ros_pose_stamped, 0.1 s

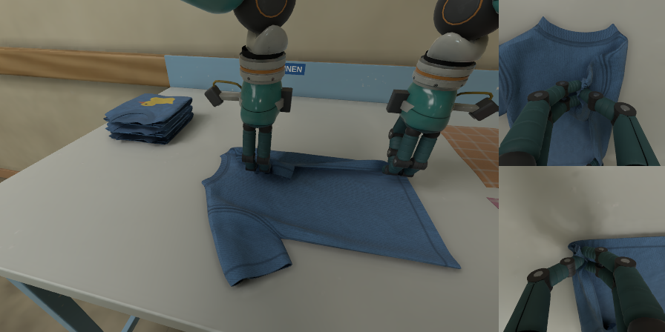R 575 -145 822, 9 0 -100, -100 -1 -9, 0, tips 0 -5 142, 12 7 144, -12 8 144. L 518 84 830, 8 0 -100, 100 1 8, 0, tips 0 5 142, 12 -8 144, -12 -5 144. Base. Head 14 35. Camera 193 22 1055, 79 20 -58, 25 -97 0
right_pose: {position: {x: 0.5754, y: -0.1455, z: 0.8224}, orientation: {x: -0.711, y: 0.702, z: -0.034, w: 0.030}}
right_gripper: {position: 0.0000}
right_thumb: {thumb_x: 0.0000, thumb_y: -0.0051, thumb_z: 0.1418}
right_index: {index_x: 0.0115, index_y: 0.0070, index_z: 0.1440}
right_middle: {middle_x: -0.0115, middle_y: 0.0078, middle_z: 0.1442}
left_pose: {position: {x: 0.5179, y: 0.0839, z: 0.8297}, orientation: {x: 0.704, y: 0.709, z: 0.029, w: 0.030}}
left_gripper: {position: 0.0000}
left_thumb: {thumb_x: 0.0000, thumb_y: 0.0047, thumb_z: 0.1416}
left_index: {index_x: 0.0115, index_y: -0.0076, index_z: 0.1445}
left_middle: {middle_x: -0.0115, middle_y: -0.0054, middle_z: 0.1436}
base: {forward: 0.0000, left: 0.0000, turn_left: 0.000}
head: {pan: 0.251, tilt: 0.619}

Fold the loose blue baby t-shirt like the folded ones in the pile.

right_pose: {position: {x: 0.5732, y: -0.1450, z: 0.8224}, orientation: {x: -0.711, y: 0.702, z: -0.032, w: 0.029}}
right_gripper: {position: 0.0006}
right_thumb: {thumb_x: 0.0000, thumb_y: -0.0041, thumb_z: 0.1408}
right_index: {index_x: 0.0115, index_y: 0.0060, index_z: 0.1430}
right_middle: {middle_x: -0.0115, middle_y: 0.0058, middle_z: 0.1432}
left_pose: {position: {x: 0.5147, y: 0.0842, z: 0.8286}, orientation: {x: 0.704, y: 0.709, z: 0.028, w: 0.029}}
left_thumb: {thumb_x: 0.0000, thumb_y: 0.0037, thumb_z: 0.1406}
left_index: {index_x: 0.0115, index_y: -0.0056, index_z: 0.1435}
left_middle: {middle_x: -0.0115, middle_y: -0.0054, middle_z: 0.1426}
base: {forward: -0.0001, left: -0.0001, turn_left: 0.000}
